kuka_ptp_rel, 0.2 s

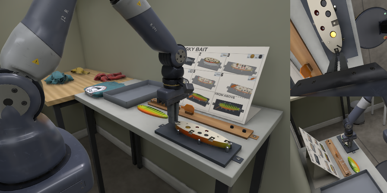R joints 11 40 96 0 43 80, 479 -80 43, 1 0 -100, -100 3 -1, 10. Torso joints 524. Base. Camera 40 -438 332, 62 71 -33, 74 -67 -6

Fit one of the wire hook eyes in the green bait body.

PTP_REL {A1 1.24, A2 0.20, A3 -0.32, A4 2.78, A5 0.85, A6 -3.24}
GRIP(7.2)
